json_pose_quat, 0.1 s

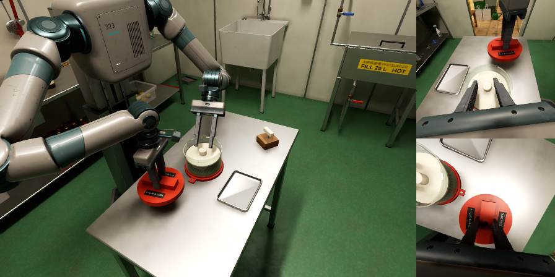R 452 -256 95, 0 0 -100, 30 -95 0, 36. L 484 -42 116, 24 -67 -70, -94 -35 1, 46. Camera 919 -607 700, -46 64 -62, 83 56 -5
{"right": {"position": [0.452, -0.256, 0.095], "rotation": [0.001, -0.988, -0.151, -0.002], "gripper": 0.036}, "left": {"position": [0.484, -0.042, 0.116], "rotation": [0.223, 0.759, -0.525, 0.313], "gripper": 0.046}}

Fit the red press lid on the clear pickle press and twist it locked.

{"right": {"position": [0.459, -0.214, 0.145], "rotation": [0.002, -0.977, -0.211, -0.002], "gripper": 0.028}, "left": {"position": [0.506, 0.001, 0.145], "rotation": [0.203, 0.797, -0.505, 0.263]}}
